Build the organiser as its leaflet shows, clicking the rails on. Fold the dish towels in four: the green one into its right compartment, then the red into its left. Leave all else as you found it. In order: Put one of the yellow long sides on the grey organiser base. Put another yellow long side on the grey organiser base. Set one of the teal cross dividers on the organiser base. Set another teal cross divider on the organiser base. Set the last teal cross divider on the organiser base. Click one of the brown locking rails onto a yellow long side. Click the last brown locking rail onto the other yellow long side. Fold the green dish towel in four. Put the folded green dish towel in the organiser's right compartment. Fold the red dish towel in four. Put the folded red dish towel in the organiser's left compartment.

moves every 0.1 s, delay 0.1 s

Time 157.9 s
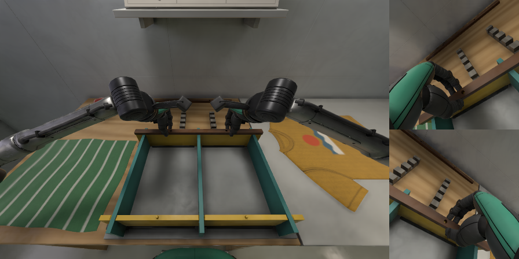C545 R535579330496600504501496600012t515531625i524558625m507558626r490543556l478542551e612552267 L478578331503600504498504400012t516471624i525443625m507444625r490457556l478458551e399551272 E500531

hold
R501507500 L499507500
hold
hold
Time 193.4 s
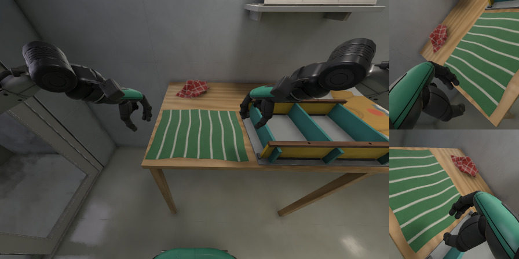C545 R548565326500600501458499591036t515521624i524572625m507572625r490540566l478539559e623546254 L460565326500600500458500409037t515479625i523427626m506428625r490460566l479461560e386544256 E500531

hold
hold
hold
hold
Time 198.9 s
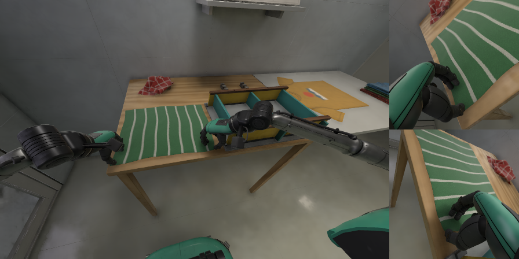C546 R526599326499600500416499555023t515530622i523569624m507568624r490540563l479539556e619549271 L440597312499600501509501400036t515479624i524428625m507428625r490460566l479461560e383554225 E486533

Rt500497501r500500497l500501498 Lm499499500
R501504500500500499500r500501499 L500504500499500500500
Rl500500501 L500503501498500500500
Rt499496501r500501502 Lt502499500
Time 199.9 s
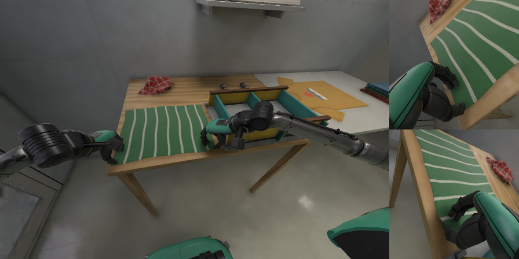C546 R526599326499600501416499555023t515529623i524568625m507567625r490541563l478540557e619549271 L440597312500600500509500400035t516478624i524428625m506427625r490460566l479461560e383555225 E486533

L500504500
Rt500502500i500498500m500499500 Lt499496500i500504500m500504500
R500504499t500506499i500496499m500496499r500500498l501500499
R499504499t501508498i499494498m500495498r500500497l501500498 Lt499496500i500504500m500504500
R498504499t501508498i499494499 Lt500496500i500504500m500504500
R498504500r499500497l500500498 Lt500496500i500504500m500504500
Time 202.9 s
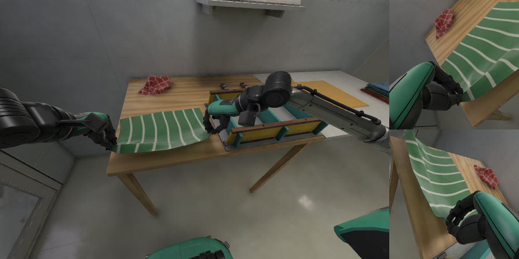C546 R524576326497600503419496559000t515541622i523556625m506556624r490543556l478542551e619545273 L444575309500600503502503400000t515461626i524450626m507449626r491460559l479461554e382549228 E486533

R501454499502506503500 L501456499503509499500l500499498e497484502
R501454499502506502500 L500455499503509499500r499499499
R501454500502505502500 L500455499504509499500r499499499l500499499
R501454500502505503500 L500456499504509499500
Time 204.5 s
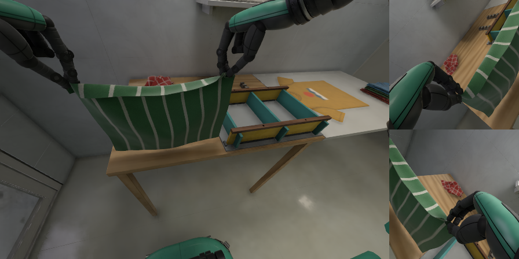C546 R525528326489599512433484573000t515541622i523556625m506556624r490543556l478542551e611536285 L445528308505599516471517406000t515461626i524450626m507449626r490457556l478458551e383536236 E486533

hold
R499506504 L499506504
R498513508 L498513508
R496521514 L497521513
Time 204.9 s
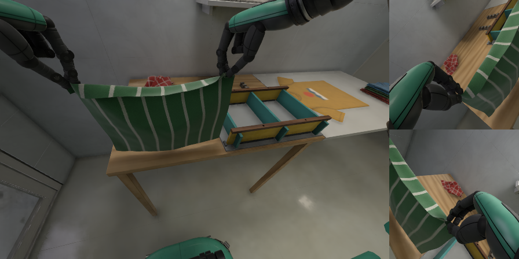C546 R525529327489599512433484573000t515541622i523556625m506556624r490543556l478542551e611536285 L444528309505598517471517406000t515461626i524450626m507449626r490457556l478458551e383537236 E486533

R495525519 L496525518
R494527524 L494527523
R494526528500500500500 L494527527499500500500
R492525533499500499500 L493526533498500500500
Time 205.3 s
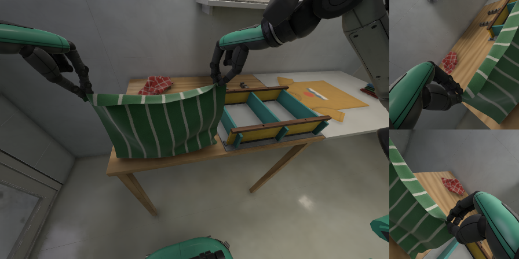C546 R523538334489599511433484573000t515541622i523556625m506556624r490543556l478542551e611540284 L443538316505599516471517406000t515461626i524450626m507449626r490457556l478458551e383541235 E486533

R491525537498500498500 L492525538497500501500
R490524540498500498500 L491525540497499501500e511506520
R490524540498500498500 L492524540497499501500e512504521
R491523540499500498500 L491523540498500501500
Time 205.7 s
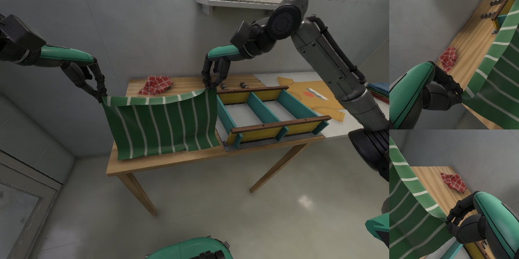C546 R519549349491599508433488573000t515541622i523556625m506556624r490543556l478542551e604545290 L439549331504599511471512405000t515461626i524450626m507449626r490457556l478458551e387545242 E486533

R491522540499500498500 L491522540498500502500
R490522541499500498500 L491523541498500502500
R490523541499501497500 L492523541498500501500
R490523541498501497500 L491523541498500501500
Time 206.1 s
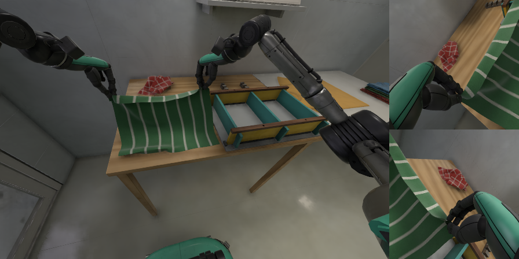C546 R515559365494600505432492573000t515541622i523556625m506556624r490543556l478542551e594547296 L435559348503600507471507405000t515461626i524450626m507449626r490457556l478458551e394547252 E486533

R490522540 L491522540498500501500
R490522540499500498500 L491522541498500502500
R491522539499500498500 L491521540498499502500
R492518533499500498500 L493518533498499501500
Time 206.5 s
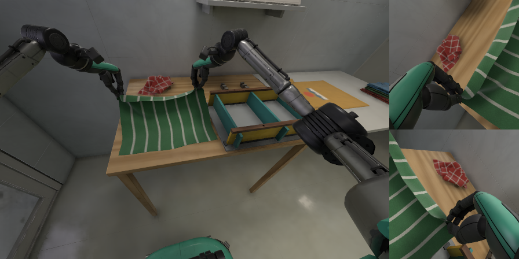C546 R512569382498600502432497573000t515541622i523556625m506556624r490543556l478542551e580547302 L432569364502600502470502405000t515461626i524450626m507449626r490457556l478458551e404546263 E486533

R494512524 L495512523
R497504513 L498505512500500501500
R499500504 L499500504501500501500
hold
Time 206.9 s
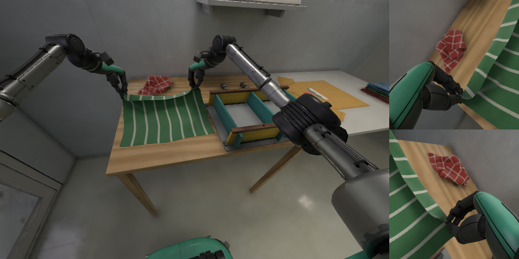C546 R509575392500600500432500573000t515541622i523556625m506556624r490543556l478542551e568545305 L429575374501600499471499404000t515461626i524450626m507449626r490457556l478458551e414543271 E486533

hold
R502500492 L502500492
R504500484e520505495 L505500482
R507500474e529508492 L507500470
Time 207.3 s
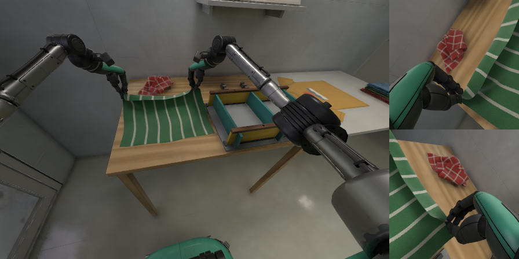C546 R509575391500600501432499573000t515541622i523556625m506556624r490543556l478542551e570546305 L429575374500600500471500404000t515461626i524450626m507449626r490457556l478458551e413544270 E486533

R508499467 L509500462e470512473
R509503462 L510504457e470511471
R510505462 L510506458
R510509462 L510509459
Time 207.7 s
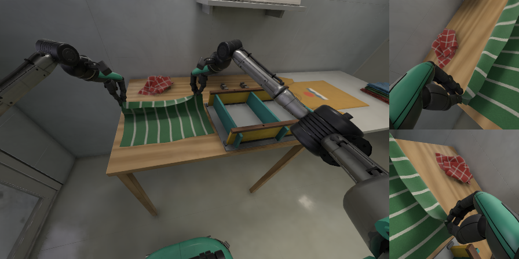C546 R512576379500600501432499573000t515541622i523556625m506556624r490543556l478542551e583550301 L433575360500600501471501404000t515461626i524450626m507449626r490457556l478458551e401549259 E486533

R509512462 L509512460
R509515462499499500500 L509515460499499499500
R509517463 L509517462
R509519466499499500500 L508519465
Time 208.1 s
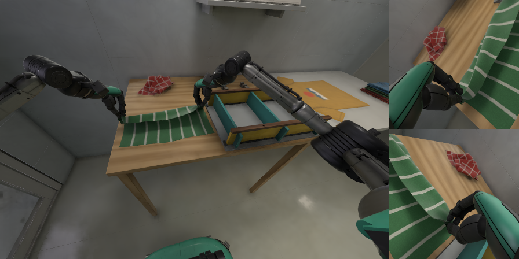C546 R516580363500600501432499573000t515541622i523556625m506556624r490543556l478542551e595554293 L437580343500600501471501404000t515461626i524450626m507449626r490457556l478458551e393554247 E486533

R508521470 L507520469
R504521482 L504521481
R501521495 L502521494
R500517502e499501500 L500518502
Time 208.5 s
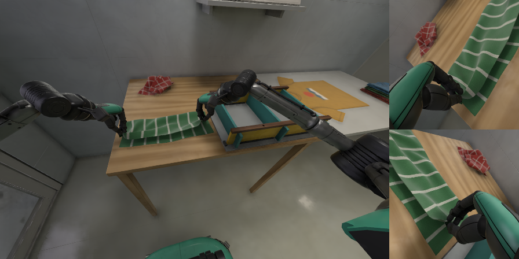C546 R519589352500600501431499573000t515541622i523556625m506556624r490543556l478542551e604556286 L439589331500600501472501404000t515461626i524450626m507449626r490457556l478458551e388556238 E486533

R500512503499500500500t501505498 L500512503i498507498m499506497
R500505501t501500500i500501500m500501500r500499502l500499501 L500506501t501491497i499501500m499500498r500501502l500501501
Rt500490502i500508501m501508501r500499503l501498505 Lt501504499i500487502m500490499r500501504l501502505
Rt500484502i500512501m501513501r500498508l501497506 Lt501514499i499484500m500483500r500503507l500501506
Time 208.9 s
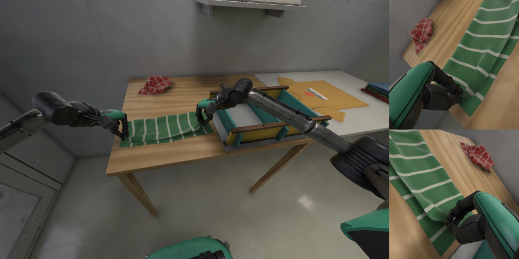C546 R519594352500600500431500573000t515541622i523556625m506556624r490542556l478542551e604557285 L440594332500600500472500404000t514461626i525451625m506449626r490457556l478458551e389558237 E486533

Rt499485502i500511501r500499505l501498506 Lt501516499i500481499m500484500r500502507l501501507
Li500488498
Rr500500502 Lt500504500i500494499m500497500
Rl500500502 Lr500500502
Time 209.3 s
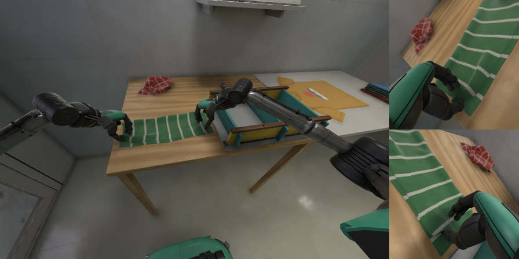C546 R519594352500600500431500573028t515525625i523569626m507569625r490541563l479539558e604557285 L440594332500600500472500404028t515475624i524432626m506431625r490460565l479461559e389558237 E486533

Rr500500502
Rr500500502
R500500500
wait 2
R500491500 L500492500
R500482500 L500483500
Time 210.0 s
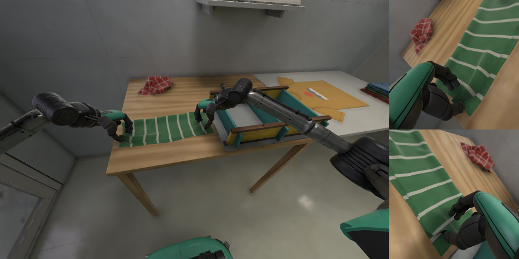C546 R519594352500600500431500573030t515524625i523569626m507569625r490541566l479539560e604557285 L440594332500600500472500404030t515476624i524431625m506431625r490460566l479461559e389558237 E486533

R500470500 L499472500
R499464499500499499500t500499499m500501500 L499466500e498486507
R494465499500496499500 L495462503
R489472499500492500500i500501500m500502500 L489463506500501500500
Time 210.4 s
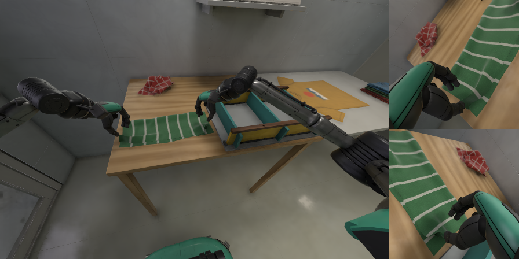C546 R519584352500600500431500572030t515524625i523569626m507569625r490541566l479539560e603554287 L439584332500600500472500404030t516476624i524431625m506431625r490460566l479461559e388555239 E486533

R483484499500488500500t500498500i500503499m500503500 L477469513500503500500
R480492500500484500500t500497500 L466474520500504500500
R477498500500481500500t500496500i500504500m500503500 L460478523500505500500
R476500499500481500500 L461480523500505500500
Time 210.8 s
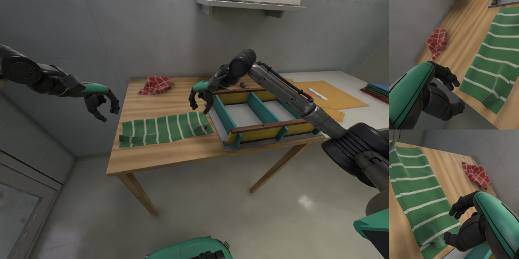C546 R512576352500600500420500560035t515522624i523572625m507572625r490541566l479539560e598553292 L431571337500600500469500405030t516476624i524431625m506431625r490460566l479461559e388550242 E486533

R476500499500481500500t500497500i500503500m500503500 L468484518500504501500
R476500499500481500500t500497500i500502500m500503500 L477488513500503501500
R476499499500481500500t500496500i500503500m500504500 L488493507
R476500499500482500500
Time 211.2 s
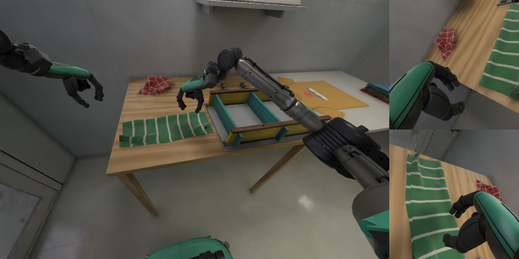C546 R502576352500600500407500536042t514518624i523575625m507576625r490541566l479539560e588553297 L417564344500600500463500407030t515476624i524431625m506431625r490460566l479461559e390546247 E486533

R476500499500482500500t501497500i500504500m500503500
R476500499500481500500
R477500499500481500500t500496500i500504500m500503500
R477501499500481500500t500498500
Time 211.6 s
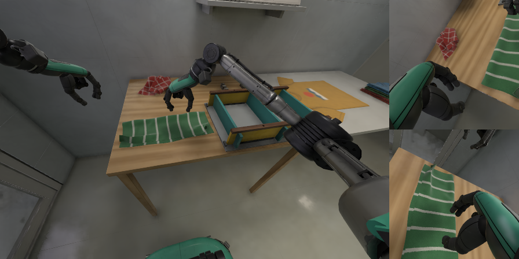C546 R492576352500600500400500509050t515515624i523579625m507579625r490541566l479539560e577553301 L416564345500600500462500407030t515476624i524431625m506431625r490460566l479461559e390546247 E486533

R480502500500482500500t500496500i500504500m499504500
R482505500501483500500t500498500i500502500m499502500
R484514500501487500500t500497500i500502500m500502500
R486522499500492500500
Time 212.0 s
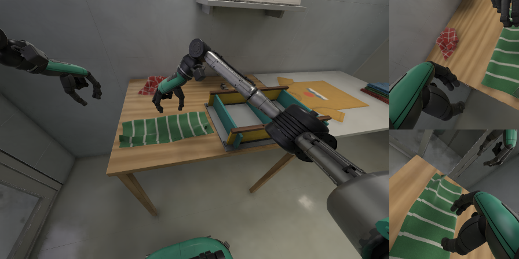C546 R484577352500600500401500483057t515511624i523583625m506583625r490541566l479539560e565551304 L416564345500600500462500407030t515476624i524431625m506431625r490460566l479461559e390546247 E486533

R491524499m500501500
R497520500
R500512500
hold
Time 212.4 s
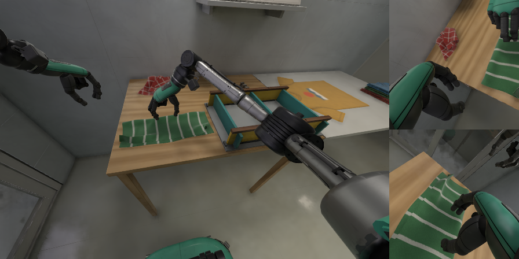C546 R480586351500600500403500476060t515509624i523584625m506584625r490541566l479539560e560553304 L416564345500600500462500407030t515476624i524431625m506431625r490460566l479461559e390546247 E486533

hold
hold
hold
R500501500
R500509499500499500500
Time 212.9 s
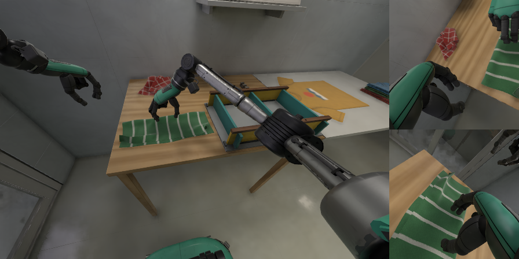C546 R480588351500600500403500476060t515509624i523584625m506584625r490541566l479539560e560554304 L416564345500600500462500407030t515476624i524431625m506431625r490460566l479461559e390546247 E486533

R500517498500498500500
R500522498500497500500
R500522499
R500518499
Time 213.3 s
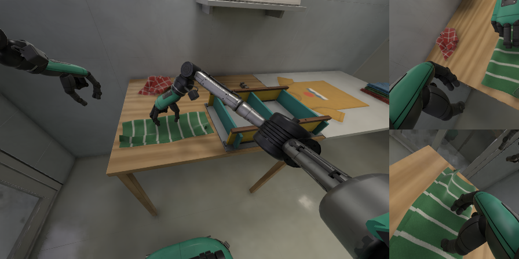C546 R480595351500600500404500473060t515509624i523584625m506584625r490541566l479539560e560557303 L416564345500600500462500407030t515476624i524431625m506431625r490460566l479461559e390546247 E486533

R500513499500499501500
R499509499 L500499499
R500506500500500500500
hold
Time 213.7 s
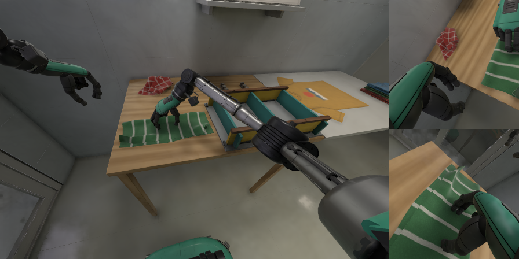C546 R479599351499600500404499472060t515509624i523583625m506583625r490541566l479539560e559559302 L416564345500600500462500407030t515476624i524431625m506431625r490460566l479461559e390546248 E486533

R500505500i501501500m500502500
Rt500501501
Rm500502501
Ri500502500
hold
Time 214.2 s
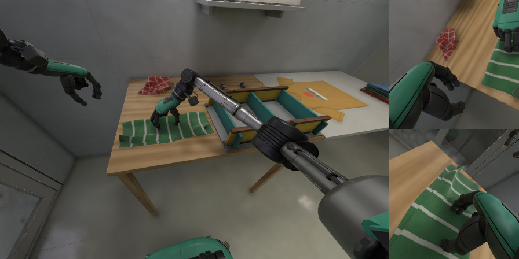C546 R479599351500600500404500473060t515509625i524584625m506584625r490541566l479539560e559559302 L416564345500600500462500407030t515476624i524431625m506431625r490460566l479461559e390546248 E486533

Rt500501500m501502501
R500505500500500499500
R500504500t500502500i500497501m500498501
Rt500504500i500495500m500495500
Ri500495500m500495500
R501504500t500504500m500495500
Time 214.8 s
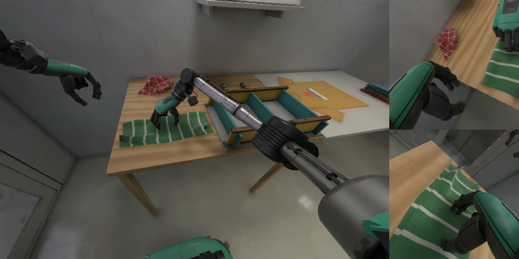C546 R479599351500600501404500473058t515510625i524583626m506582625r490541566l479539560e559559302 L416564345500600500462500407030t515476624i524431625m506431625r490460566l479461559e390546248 E486533

Rt500504500i500495500m500495500
Rt500504500i500495500m500495500
Rt500504500i500495500m500495500
R501503500500500499500t500505500i500495500m500495500
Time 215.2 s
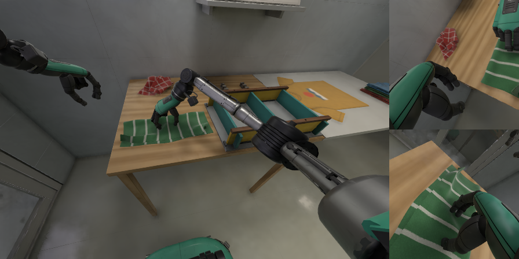C546 R479599351500600501404500473051t515511625i524579625m506577625r490541566l479539560e559559302 L416564345500600500462500407030t515476624i524431625m506431625r490460566l479461559e390546248 E486533

Ri500495500m500495500
R501504500t500505500i500495500m500495500
Rt500505500i500495500m500495500
Rt500505500i500495500m500495500
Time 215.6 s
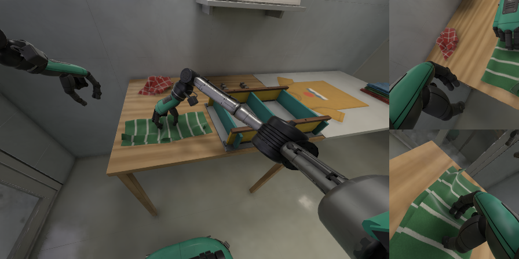C546 R479599351500600501404500473043t515515625i524575625m506571625r490541566l479539560e559559302 L416564345500600500462500407030t515476624i524431625m506431625r490460566l479461559e390546247 E486533

Rt500506500i500495500m500495500
Rt500506500i500495500m500495500 L500500501
Rt500506500i500494500m500495500
Rt500506500i500494500m500495500
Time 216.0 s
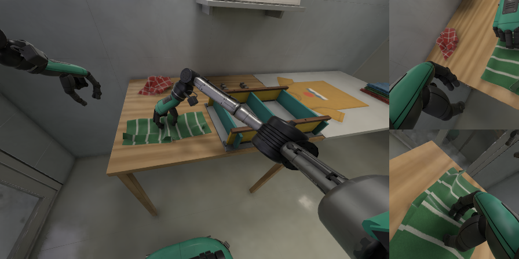C546 R479599351500600501404501473033t515519625i524570626m507566625r490541566l479539560e559559302 L416564345500600500462500407030t515476624i524431625m506431625r490460566l479461559e390546248 E486533

Rt500507500i500494500m500495500
Rt500508500i500494500m500495500
R501504500t500508499i500494500m500495500
Rt500508499i500494500m500495500
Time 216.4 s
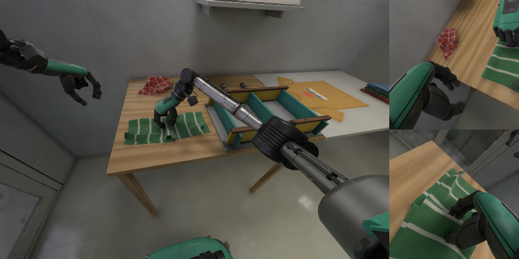C546 R479599351501600501404501473022t515525625i524563626m507559625r490541566l479539560e559559302 L416564345500600500462500407030t515476624i524431625m506431625r490460566l479461559e390546248 E486533

Rt501507500i500493500m500495500
Rt501505500i500493500m500494500
Rt500506500i500493500m500494500
Rt500507500i500493499m500494500
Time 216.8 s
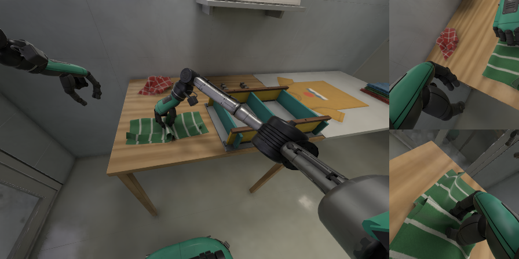C546 R479599351500600501404501473007t515532625i524556626m507553626r490541566l479539560e559559302 L416564345500600500462500407030t515476624i524431625m506431625r490460566l479461559e390546248 E486533

Rt500507499i500493498m500495499
R501504501i499495498
Rt501511497i498494498m499494497r500500499l500500498
Rt501516495i497492497m498493496r500500497l501500497
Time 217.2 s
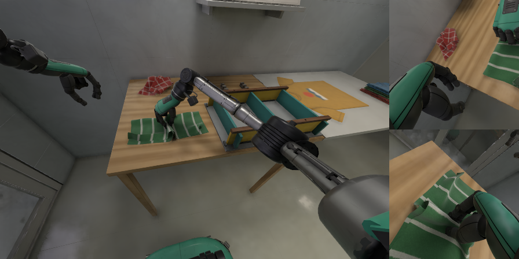C546 R479598351501600501404501473002t515534626i525551626m507550626r490541566l479539560e559559302 L416564345500600500462500407030t515476624i524431625m506431625r490460566l479461559e390546248 E486533

R501504500t501517495m498492496
Rr500500497l501501497
Rr500500497
Rr500500497l501500498
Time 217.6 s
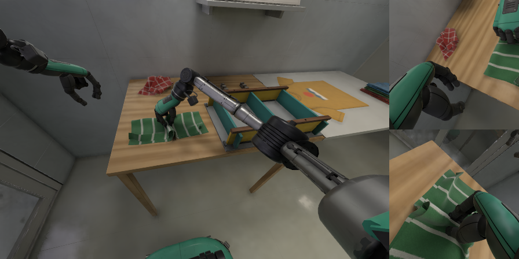C546 R479598351501600501404501473000t515534625i525550626m506549626r490541563l479539557e559558302 L416564345500600500462500407030t515476624i524431625m506431625r490460566l479461559e390546248 E486533

Rr500500497l500500498
Rl500500498
Rr500501497l500500498
R500499500l500501498
R500491500
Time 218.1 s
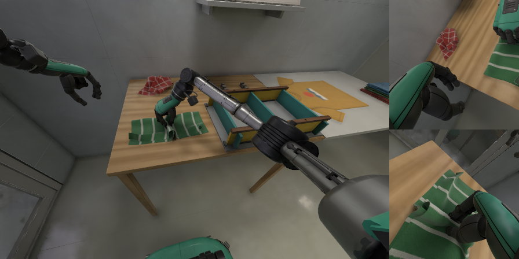C546 R479598351501600501404501473000t515534625i525550626m506549626r491541559l479540553e559558302 L416564345500600500462500407030t515476624i524431625m506431625r490460566l479461559e390546248 E486533

R500480500r499501498
R501464499l500501499
R501452498r499501499
R501445498r500501499
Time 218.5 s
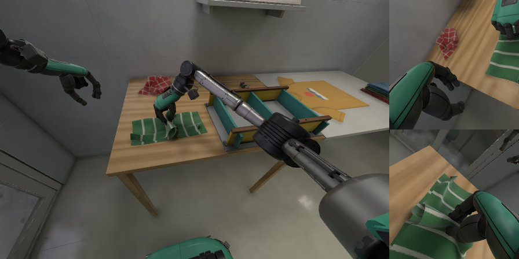C546 R480591351501600501404501473000t515535625i524549625m506549626r490542556l479541551e560556303 L416564345500600500462500407030t515476624i524431625m506431625r490460566l479461559e390546247 E486533

R501445498
R501446498
R501448498e495472506
R501456498
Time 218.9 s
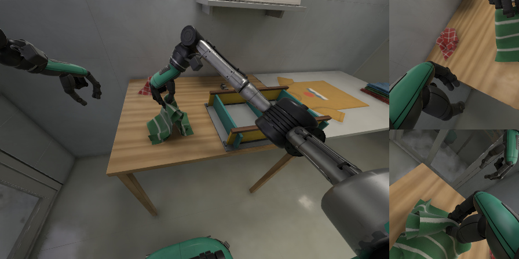C546 R480568350501600501404501473000t515535625i524549625m506549626r490543556l478541551e559547306 L416564345500600500462500407030t515476624i524431625m506431625r490460566l479461559e390546247 E486533

R501468499
R501484499
R500494500
R500499500
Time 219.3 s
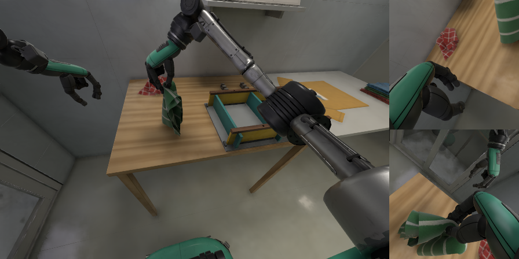C546 R480554350501600501404501473000t515535625i524549625m506549626r490543556l478541551e557539307 L416564345500600500462500407030t515476624i524431625m506431625r490460566l479461559e390546248 E486533

hold
R501499499
R506496497500504500500
R512492493500508500500
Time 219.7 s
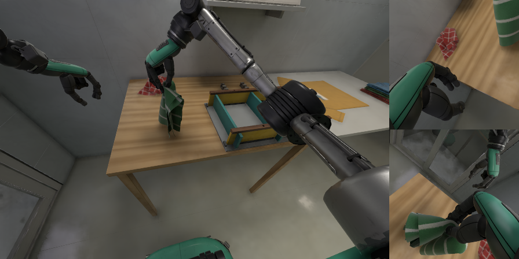C546 R480554350501600501404501473000t515535625i524549625m506549626r490543556l478541551e557539307 L416564345500600500462500407030t515476624i524431625m506431625r490460566l479461559e390546247 E486533

R520487489500514500500
R525483485500517500500
R527481483500519500500
R527481483499520500500
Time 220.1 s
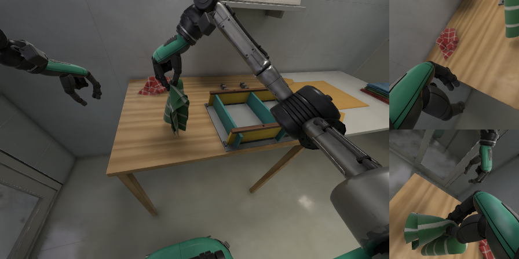C546 R488549346501600501400501490000t514535625i524549625m506549626r490543556l478541551e568541306 L416564345500600500462500407030t515476624i524431625m506431625r490460566l479461559e390546247 E486533

R527481484499520500500
R527480484499519500500
R528481484500519500500
R528482485500519500500e530492490
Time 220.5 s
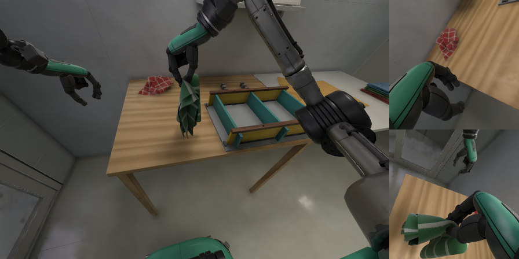C546 R499541339501600500402501519000t514535625i524549625m506549626r490543556l478541551e581541303 L416564345500600500462500407030t515476624i524431625m506431625r490460566l479461559e390546247 E486533

R529484486499520500500
R531486487499519500500
R536487489500518500500
R542488489500516500500
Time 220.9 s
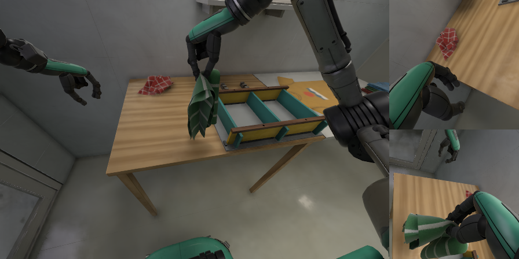C546 R511534333501600500411500545000t514535625i524549625m506549626r490543556l478541551e593538298 L416563345500600500462500407030t515476624i524431625m506431625r490460566l479461559e390546247 E486533

R549491491499514500500
R554495494499512500500
R557498496499511500500
R557500497499511499500
